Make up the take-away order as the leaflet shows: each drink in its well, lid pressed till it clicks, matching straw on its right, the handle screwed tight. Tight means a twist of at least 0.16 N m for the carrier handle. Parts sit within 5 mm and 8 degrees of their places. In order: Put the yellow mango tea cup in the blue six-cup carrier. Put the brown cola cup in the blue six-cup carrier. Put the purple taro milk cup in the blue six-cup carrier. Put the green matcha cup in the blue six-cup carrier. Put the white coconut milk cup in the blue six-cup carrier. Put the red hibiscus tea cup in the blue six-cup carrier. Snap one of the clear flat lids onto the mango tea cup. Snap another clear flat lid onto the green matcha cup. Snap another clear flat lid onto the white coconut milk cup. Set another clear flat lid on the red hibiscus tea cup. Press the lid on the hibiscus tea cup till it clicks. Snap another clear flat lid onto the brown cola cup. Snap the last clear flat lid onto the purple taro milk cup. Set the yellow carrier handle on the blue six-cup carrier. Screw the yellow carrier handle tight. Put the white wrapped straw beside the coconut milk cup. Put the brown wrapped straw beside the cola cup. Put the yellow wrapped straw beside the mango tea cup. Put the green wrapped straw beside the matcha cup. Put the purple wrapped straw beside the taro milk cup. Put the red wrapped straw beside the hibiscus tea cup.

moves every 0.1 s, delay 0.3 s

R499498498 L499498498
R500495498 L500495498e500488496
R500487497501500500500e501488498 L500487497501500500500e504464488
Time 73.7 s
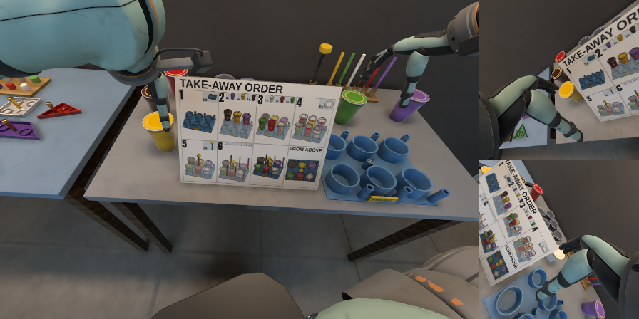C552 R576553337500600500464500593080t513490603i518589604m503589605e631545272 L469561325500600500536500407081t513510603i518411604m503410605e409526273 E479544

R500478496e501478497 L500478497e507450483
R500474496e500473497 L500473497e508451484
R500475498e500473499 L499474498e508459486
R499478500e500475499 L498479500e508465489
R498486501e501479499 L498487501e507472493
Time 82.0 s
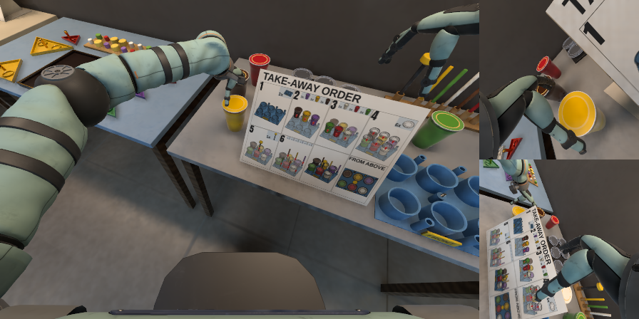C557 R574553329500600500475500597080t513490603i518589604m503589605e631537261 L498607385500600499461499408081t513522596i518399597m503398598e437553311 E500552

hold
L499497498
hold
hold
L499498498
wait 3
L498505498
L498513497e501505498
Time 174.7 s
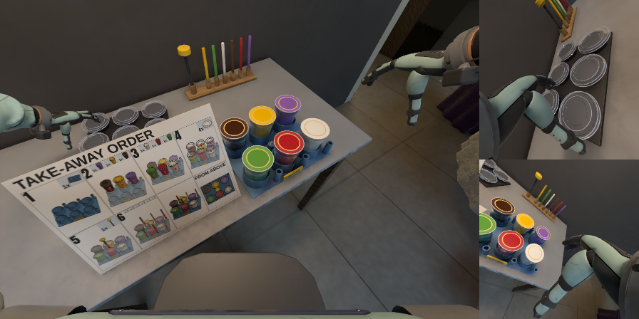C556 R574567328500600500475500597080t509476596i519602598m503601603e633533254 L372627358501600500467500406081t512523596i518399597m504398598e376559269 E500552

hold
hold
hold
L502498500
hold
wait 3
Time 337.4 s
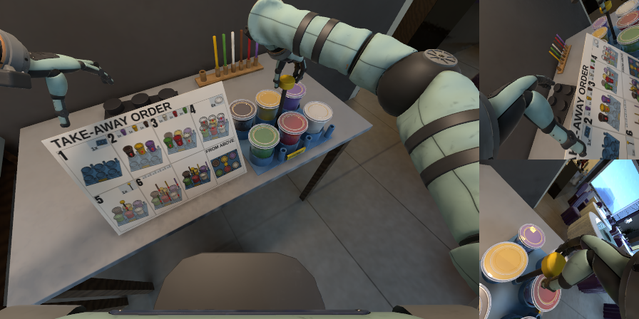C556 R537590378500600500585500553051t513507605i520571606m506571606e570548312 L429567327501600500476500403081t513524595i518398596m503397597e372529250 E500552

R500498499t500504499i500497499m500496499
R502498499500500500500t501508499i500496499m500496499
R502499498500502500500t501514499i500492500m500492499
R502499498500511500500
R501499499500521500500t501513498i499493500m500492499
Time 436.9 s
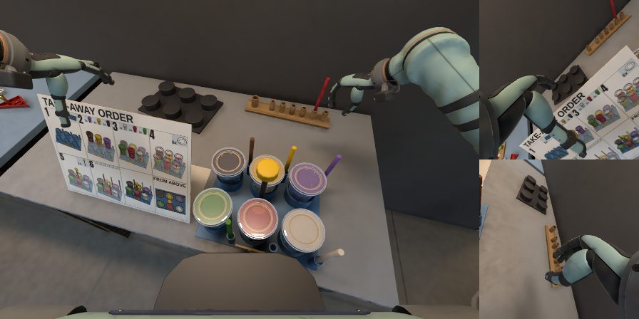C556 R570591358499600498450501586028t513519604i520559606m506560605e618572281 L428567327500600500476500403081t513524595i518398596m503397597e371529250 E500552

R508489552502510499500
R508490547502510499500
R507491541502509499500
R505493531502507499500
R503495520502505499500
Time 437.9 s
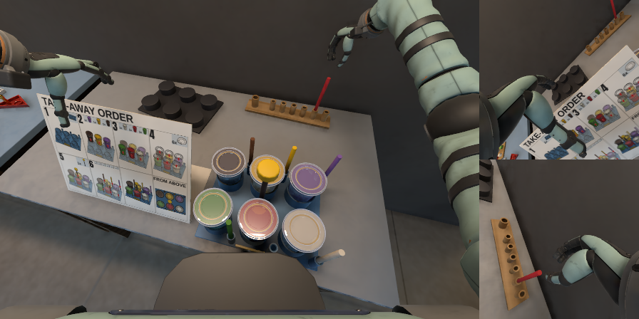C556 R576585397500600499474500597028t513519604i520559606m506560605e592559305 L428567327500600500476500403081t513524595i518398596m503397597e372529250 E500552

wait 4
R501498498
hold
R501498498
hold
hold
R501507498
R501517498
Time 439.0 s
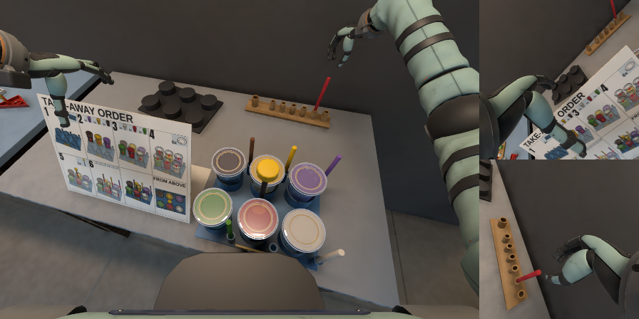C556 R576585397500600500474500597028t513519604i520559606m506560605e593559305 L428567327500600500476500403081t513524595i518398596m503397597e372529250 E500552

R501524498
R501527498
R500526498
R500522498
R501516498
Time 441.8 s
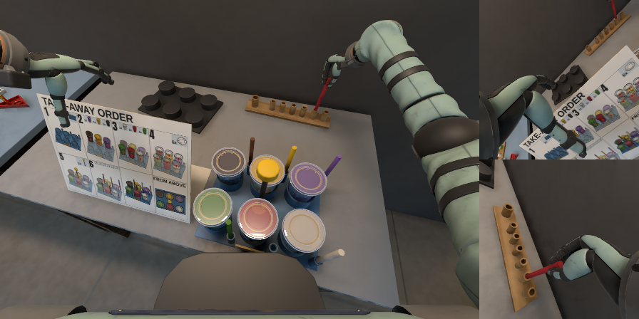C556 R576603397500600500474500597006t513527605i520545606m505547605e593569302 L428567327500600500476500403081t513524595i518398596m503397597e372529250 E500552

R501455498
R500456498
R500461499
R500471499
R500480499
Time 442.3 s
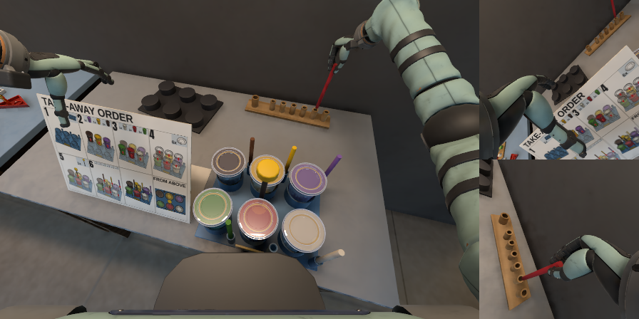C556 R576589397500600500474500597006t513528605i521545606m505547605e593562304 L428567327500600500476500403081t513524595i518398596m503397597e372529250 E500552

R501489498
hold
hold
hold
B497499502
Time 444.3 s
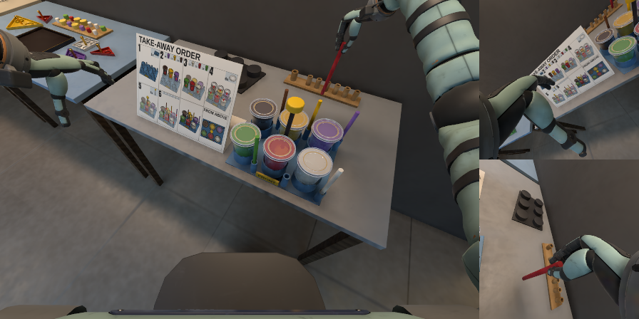C556 R576574398500600500474500597006t513528605i521545606m505547605e591554308 L428567328500600501476501403081t513524595i518398596m503397597e372529252 E500552

R501502504
hold
hold
hold
hold
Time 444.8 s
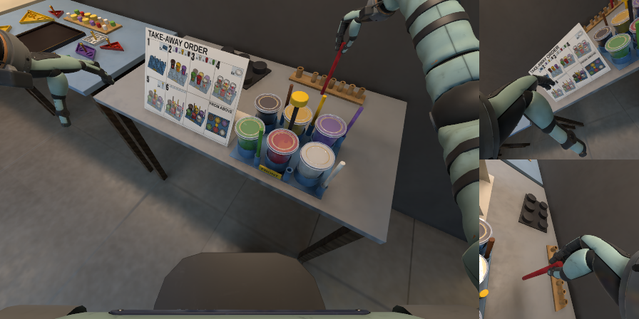C557 R576576397499600499474501597006t513528605i521545606m505547605e591554305 L428567327500600500476500403081t513524595i518398596m503397597e372529249 E500552

hold
hold
hold
R500485496
R501470490
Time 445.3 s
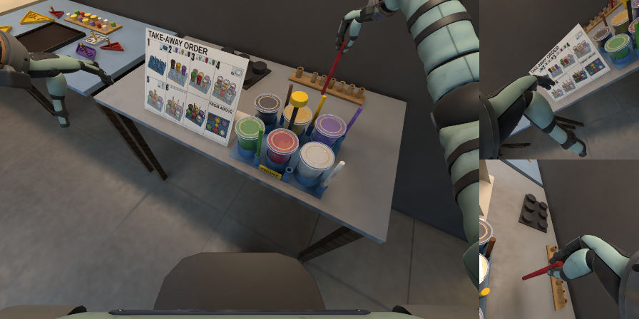C556 R576575397499600500474500597006t513528605i521545606m505547605e591554306 L428567327500600500476500403081t513524595i518398596m503397597e372529251 E500552

R501463479
R500464467
R500473456500500500500
R501484449
R499492445
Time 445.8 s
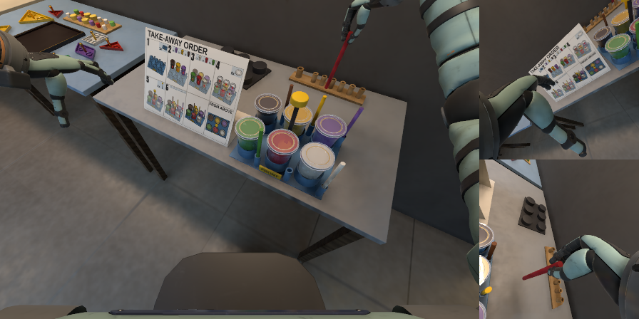C556 R576563391500600500474500597006t513528605i521545606m505547605e598551303 L428567327500600500476500403081t513524595i518398596m503397597e372529250 E500552

R495497445
R488499446
R481499448
R473499452
R467500456
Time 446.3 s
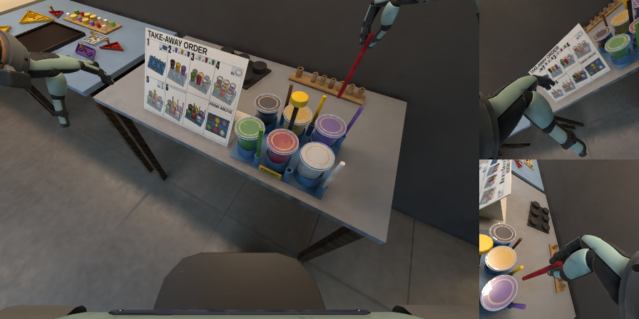C556 R574557364500600502474498597006t513528605i521545606m505547605e616554288 L428567327500600500476500403081t513524595i518398596m503397597e371529250 E500552

R461500461
R458502464
R457509467e489495513
R460517471e487501515
R470526478e489510512
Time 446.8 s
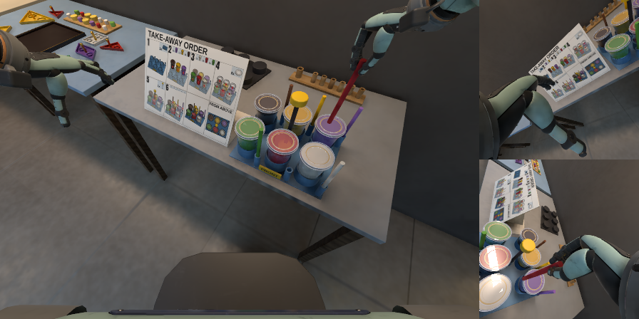C556 R557558340500600501474499597006t513528605i521545606m505547605e620547284 L428567327500600500476500403081t513524595i518398596m503397597e371529251 E500552

R480532484
R490528491
R497519496
R500510498
hold
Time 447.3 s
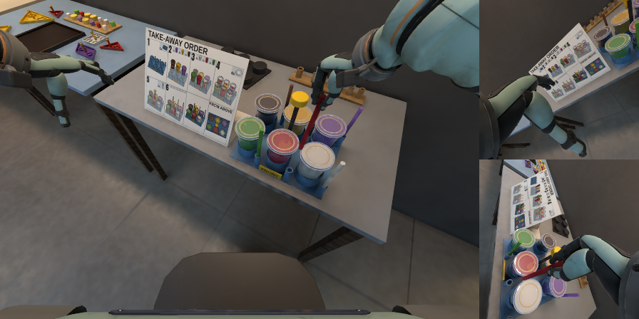C556 R542570329500600500474500597006t513528605i521545606m505547605e616551289 L428567327500600500476500403081t513524595i518398596m503397597e372529250 E500552

hold
hold
hold
hold
R500499500
hold
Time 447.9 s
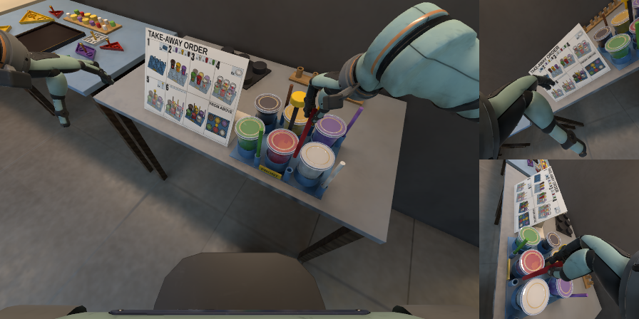C556 R541575328500600500474500597006t513528605i521545606m505547605e616554288 L428567327500600500476500403081t513524595i518398596m503397597e372529250 E500552

hold
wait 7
R500507497
R500516495
R500522495
R500524496e499522496
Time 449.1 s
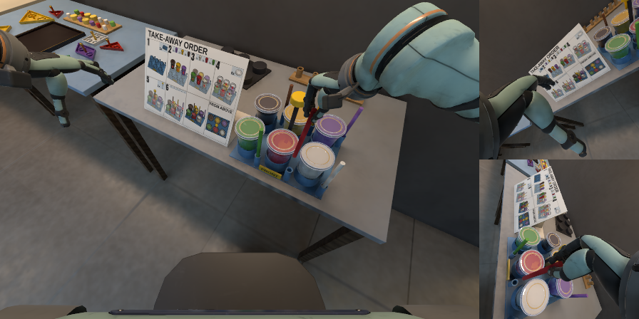C556 R540577328500600500474500597006t513528605i521545606m505547605e616555288 L428567327500600500476500403081t513524595i518398596m503397597e372529250 E500552

R500521497
R500516498
R500512498
R500509499
R501508499
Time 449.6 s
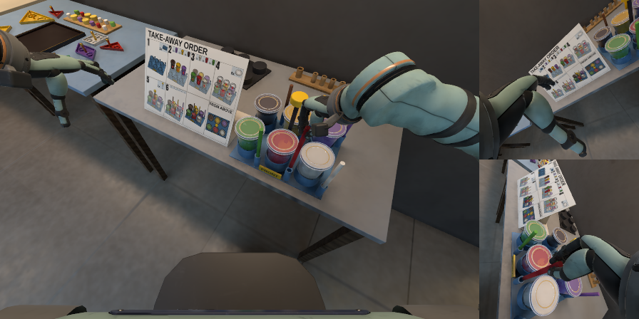C556 R540588327500600500474500597006t513528605i521545606m505547605e616564287 L428567327500600500476500403081t513524595i518398596m503397597e372529250 E500552

R501507499
R500504499
hold
hold
hold
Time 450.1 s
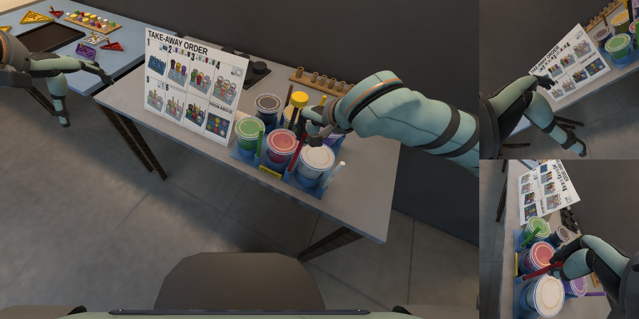C556 R540593327500600500474500597006t513528605i521545606m505547605e617568285 L428567327500600500476500403081t513524595i518398596m503397597e372529250 E500552

R501506499
R502515500
R502521501
R502522501
R501517500
R501510500
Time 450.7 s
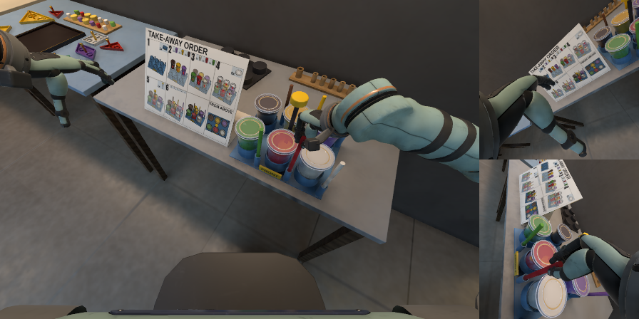C556 R540597327500600500474500597006t513528605i521545606m505547605e617571284 L428567327500600500476500403081t513524595i518398596m503397597e372529250 E500552

hold
R500500499
hold
hold
hold
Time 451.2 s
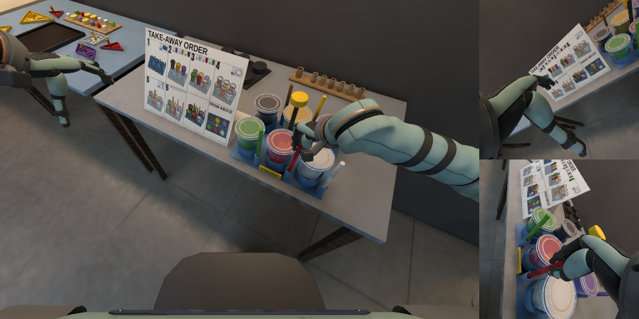C556 R541605328500600500474500597006t513528605i521545606m505547605e616577281 L428567327500600500476500403081t513524595i518398596m503397597e372529250 E500552

Rt500501500i500499500
Rt500499500i500501500m500501500
Rt500498500i500502500m500502500
Rt500498500i500503500m500503500
Rt500497500i500503500m500503500
Rt500494500i500510500m500507500
Rt500495499
Rt500498499m500505500
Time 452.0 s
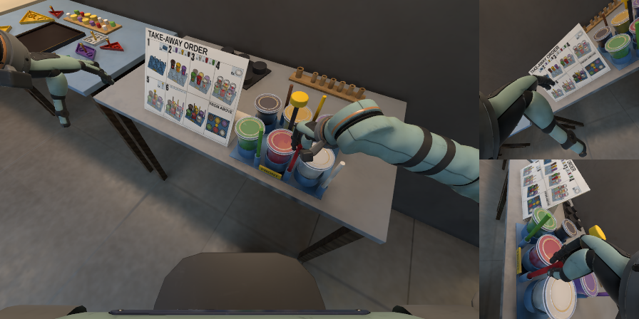C556 R541605328500600500474500597010t512526605i521547606m505550605e616577281 L428567327500600500476500403081t513524595i518398596m503397597e372529250 E500552

hold
hold
hold
R501498499
R501493499
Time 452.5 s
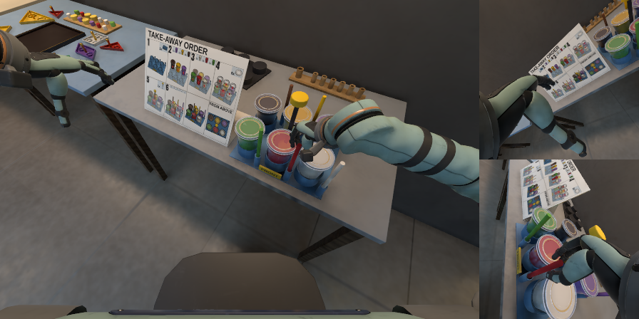C556 R541605328500600500474500597022t512522604i521556606m505556605e616577281 L428567327500600500476500403081t513524595i518398596m503397597e372529250 E500552

R500487499
R500482499e499492506
R500480499
R500486499
hold
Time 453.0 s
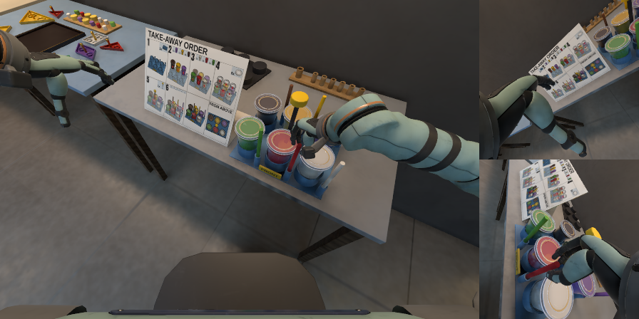C556 R541602328500600500474500597022t512522604i521556606m505556605e617575282 L428567327500600500476500403081t513524595i518398596m503397597e372529250 E500552

hold
hold
R509491499
R518483499
R526476499500500499500
R531472499
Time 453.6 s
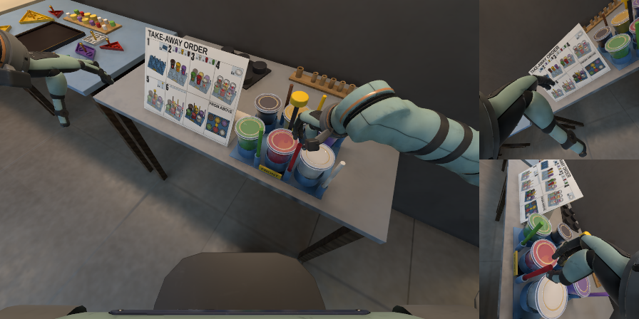C556 R541597328500600500474500597022t512522604i521556606m505557605e618570283 L428567327500600500476500403081t513524595i518398596m503397597e372529250 E500552

R533469499500501500500
R534468499e518477475
R534467500e514478476
R534468500e513477475
R530472499e510481478
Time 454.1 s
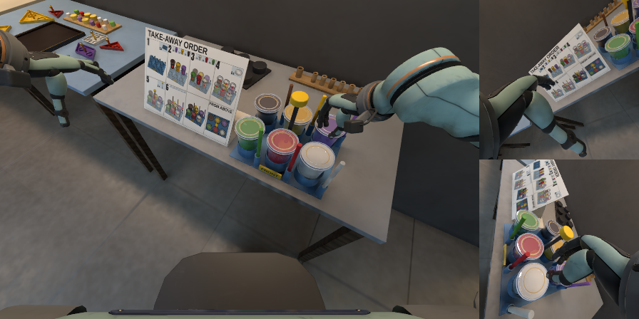C556 R555585328500600500474500597022t512522604i521556606m505557605e626559274 L428567327500600500476500403081t513524595i518398596m503397597e372529250 E500552

R525477499e506484483
R518483500
R512488500
R506493499
hold
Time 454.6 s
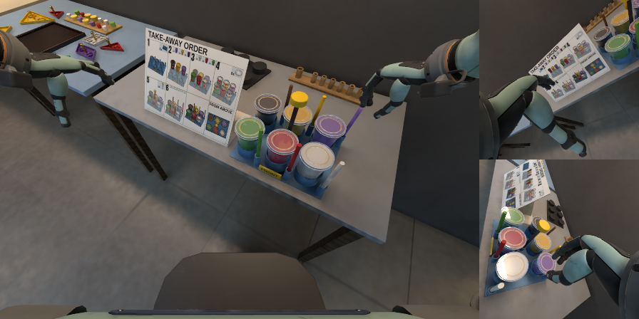C556 R572569328500600500475500597022t512522604i521556606m505557605e633548260 L428567327500600500476500403081t513524595i518398596m503397597e371529251 E500552

hold
hold
hold
hold
hold
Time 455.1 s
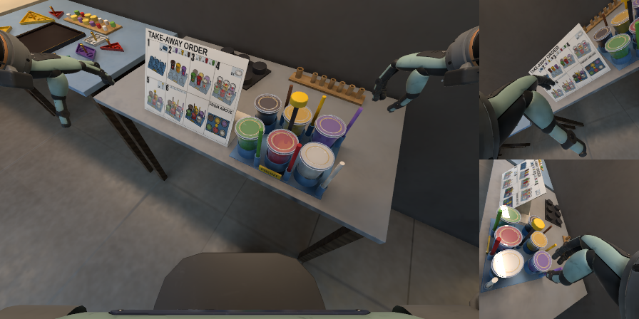C556 R575567328500600500475500597022t512522604i521556606m505557605e633546259 L428567327500600500476500403081t513524595i518398596m503397597e371529251 E500552

hold
hold
hold
hold
hold
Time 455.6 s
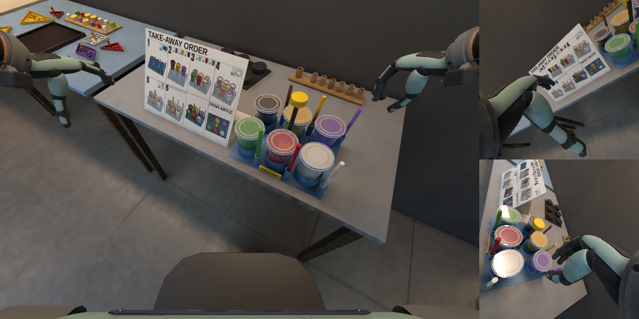C556 R575567328500600500475500597022t512522604i521556606m505557605e633546259 L428567327500600500476500403081t513524595i518398596m503397597e371529251 E500552

done
